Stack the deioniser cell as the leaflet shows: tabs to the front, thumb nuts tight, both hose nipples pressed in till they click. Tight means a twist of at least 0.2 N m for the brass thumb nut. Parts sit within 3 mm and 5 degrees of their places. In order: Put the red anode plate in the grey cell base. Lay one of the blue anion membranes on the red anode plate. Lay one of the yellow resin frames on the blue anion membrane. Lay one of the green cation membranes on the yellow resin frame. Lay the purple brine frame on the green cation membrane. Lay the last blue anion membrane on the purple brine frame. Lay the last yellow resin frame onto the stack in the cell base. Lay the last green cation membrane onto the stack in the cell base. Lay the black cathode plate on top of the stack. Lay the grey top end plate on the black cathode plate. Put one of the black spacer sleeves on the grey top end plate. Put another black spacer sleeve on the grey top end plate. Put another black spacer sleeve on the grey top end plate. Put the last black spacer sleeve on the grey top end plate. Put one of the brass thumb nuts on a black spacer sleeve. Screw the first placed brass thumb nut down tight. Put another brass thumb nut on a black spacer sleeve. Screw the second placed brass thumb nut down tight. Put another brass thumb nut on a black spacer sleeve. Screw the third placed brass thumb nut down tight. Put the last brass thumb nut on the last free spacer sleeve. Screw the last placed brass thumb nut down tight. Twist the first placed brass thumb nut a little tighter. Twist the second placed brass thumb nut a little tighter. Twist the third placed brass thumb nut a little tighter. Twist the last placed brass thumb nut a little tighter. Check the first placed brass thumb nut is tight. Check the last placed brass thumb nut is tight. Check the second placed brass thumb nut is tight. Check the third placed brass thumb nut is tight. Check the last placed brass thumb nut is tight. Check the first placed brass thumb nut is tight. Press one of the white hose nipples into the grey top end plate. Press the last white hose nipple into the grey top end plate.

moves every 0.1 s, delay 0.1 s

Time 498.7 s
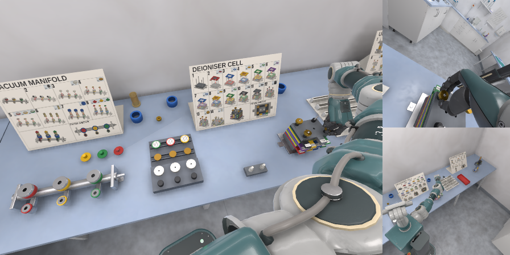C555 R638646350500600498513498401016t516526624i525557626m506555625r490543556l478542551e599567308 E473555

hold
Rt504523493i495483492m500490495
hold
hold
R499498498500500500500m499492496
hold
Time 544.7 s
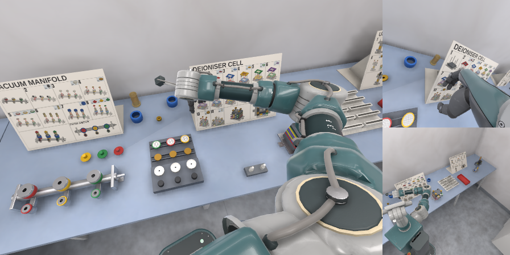C555 R499632370501600500527500596042t515518624i524575625m506575625r490541566l479539559e573580325 E473555

R445499517500480500500
R445499519500480500500
R446500520500481501500e464499512
R449503519501482501500
R453507518501483501500
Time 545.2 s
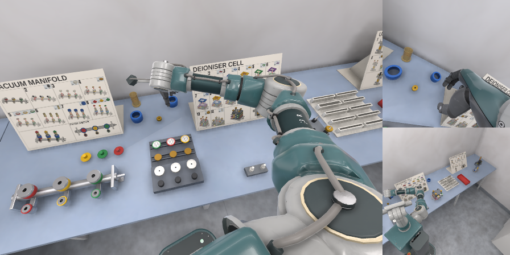C555 R472632380501600500493500600042t515518624i524575625m506575625r490541566l479539559e554581331 E473555

R462519514501486500500
R473529510501490500500
R486536505
R495536502500498501500
R500537500
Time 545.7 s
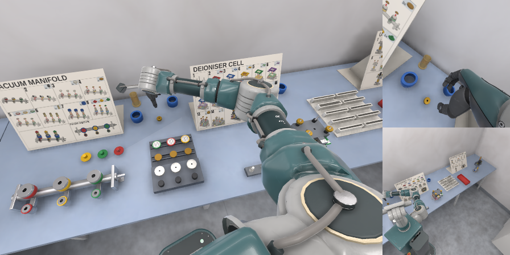C555 R460646385501600500478500598042t515518624i524575625m506575625r490541566l479539559e543587330 E473555

R500536499e494513494
R500534498e493511495
R500530498
R500526498
R500521499
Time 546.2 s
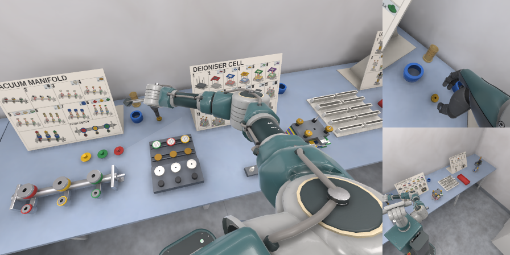C555 R460662385500600500478500598042t515518624i524575625m506575625r490541566l479539559e540593328 E473555

R500516499
R500511499
R500507499
R500505499
hold
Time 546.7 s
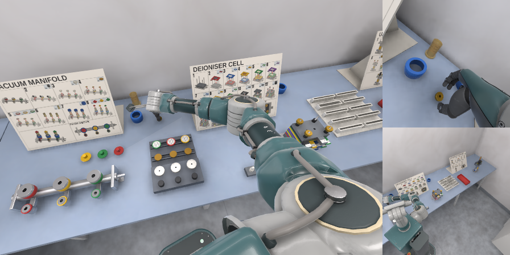C555 R460668385500600500478500598042t515518624i524575625m506575625r490541566l479539559e538595326 E473555

hold
hold
hold
R500499498
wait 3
R500501499
R500503499
R500504499
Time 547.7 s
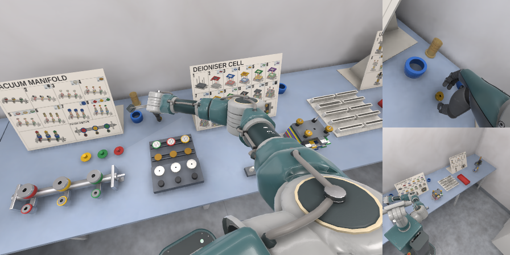C555 R460669385500600500478500598042t515518624i524575625m506575625r490541566l479539559e538596326 E473555

R499504500
R499505500
R500505499
R500505499
R500504499
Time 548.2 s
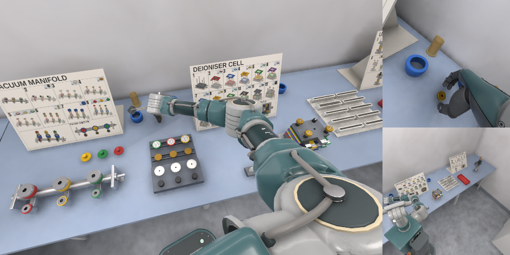C555 R460672386500600500478500598042t515518624i524575625m506575625r490541566l479539559e537597325 E473555

R500505499
R500505499
R500505499
R499505498
R500505498
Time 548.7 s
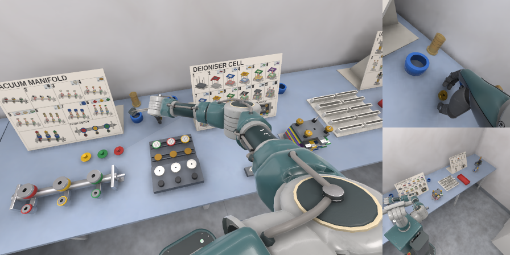C555 R460674386500600500478500598042t515518624i524575625m506575625r490541566l479539559e536598325 E473555

R500505498
R500505499
R500499498
Rt501501500
R500499499
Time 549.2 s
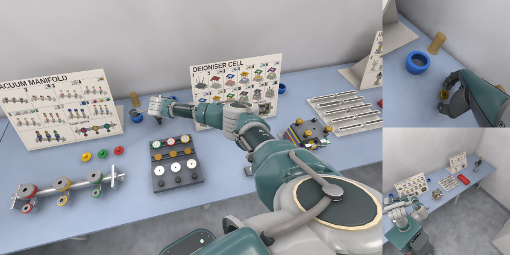C555 R460675386500600500478500598042t514518624i524575625m506575625r490541566l479539559e535598325 E473555

hold
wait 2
Rt500505500i500495500m500495500
hold
Ri500495500m500495500
Rt500504500i500495500m500495500
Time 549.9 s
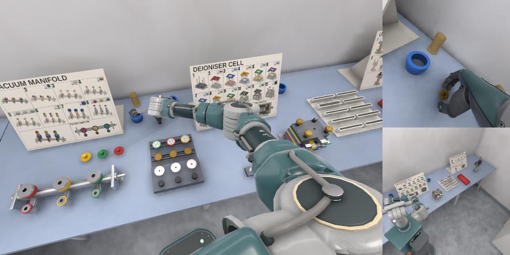C555 R460675386500600500478500598034t515522624i524571625m506571625r490541566l479539559e536598324 E473555

Rt500504500i500495500m500495500
Rt500504500i500495500m500495500
Rt500504500i500495500m500495500
Rt500504500i500495500m500495500
Rt500505500i500495500m500495500
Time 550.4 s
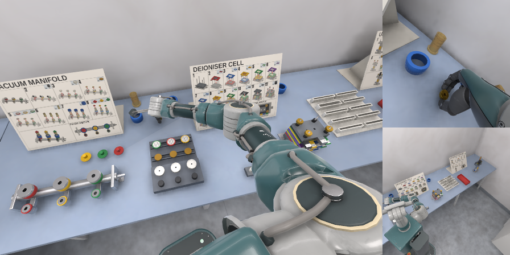C555 R460675386500600500478500598022t515527624i524564625m506564625r490541566l479539559e536598324 E473555

Rt499500500i500495500m500499500
Rt500504499i499498499m500498499
Rt501512496i499496498m500495497r500500498l500501498
Rt502520494i498494497m500492496r500500497l501500497
Rt502515496i499494498m500494497l501500497
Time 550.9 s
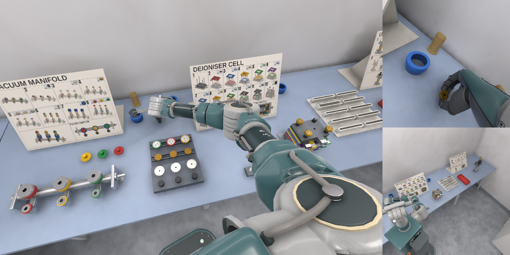C555 R460675386500600500478500598018t515529624i524561625m506562625r490541565l479539558e536598324 E473555

R500495499m500493497r500500497l501500497
R500486499i499493498r500500497
R500476499t501514496l500500498
R499468499t501515496m499492497r500500497l500500498
R500464499l500500498
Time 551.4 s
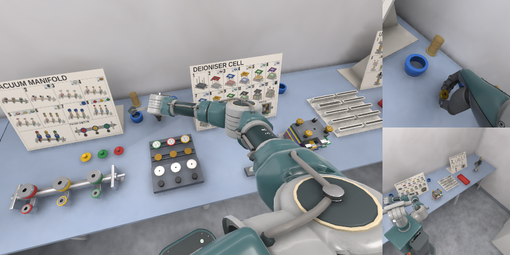C555 R460669386500600500478500598018t515529624i524561625m507562625r490540561l479539555e539596326 E473555

R499460499r500501497l500501498
R500460498500500500500e509483509
R499459498e508481509
R500460498t501516496r499501498l500501499
R500459497
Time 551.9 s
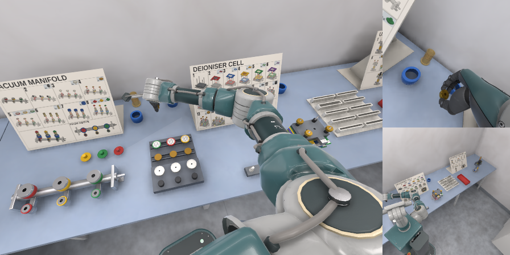C555 R460650386500600501478499598017t515529624i524561625m506562625r491541557l479540552e543588330 E473555

R501460493t501516495i498492498r499501499l500501499
R503462486r500501499l500501499
R505469475t501517494m500491496
R507479465t501519494i499490497m500490496e517494500
R509490457e518498498
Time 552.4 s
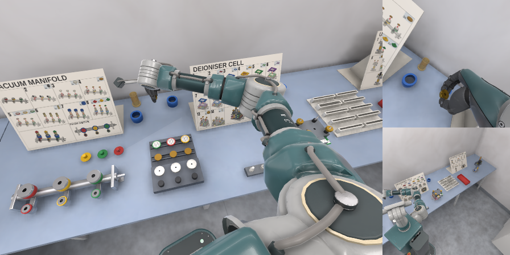C555 R462632379500600501478499598017t515530624i523561626m506562625r490543556l478542551e549583331 E473555

R509496454t501518494e518502496
R509500453e516506494
R509501452e514504495
R509501452
R509501453
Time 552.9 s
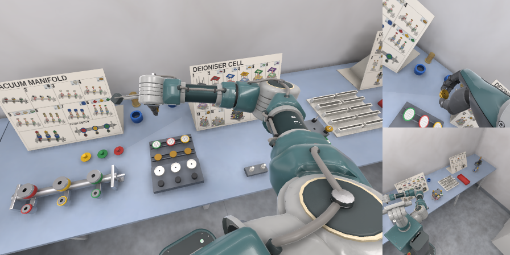C555 R467630357500600501478499598017t515530624i524561625m506562625r490543556l478542551e557584329 E473555

R509501455499500500500
R508501458
R507501463
R506500468
R505500475
